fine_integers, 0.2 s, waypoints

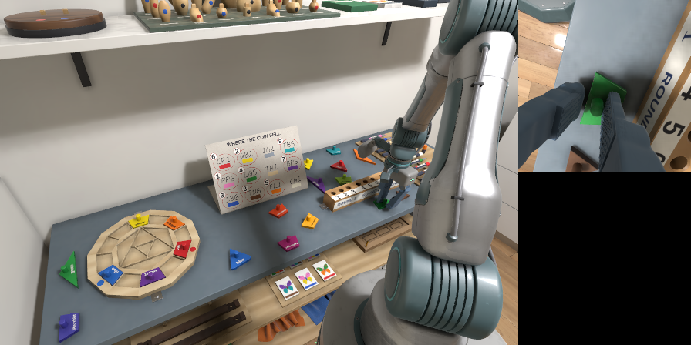R 226 -431 841, 2 0 -100, 94 -34 2, 22. Base. Camera 68 364 1467, 53 -61 -59, -75 -66 1
22586,-43090,84094,25551,17972,282,2184,0,0,0

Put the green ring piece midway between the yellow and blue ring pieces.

22586,-43090,84094,25452,17881,313,743,3,8,0
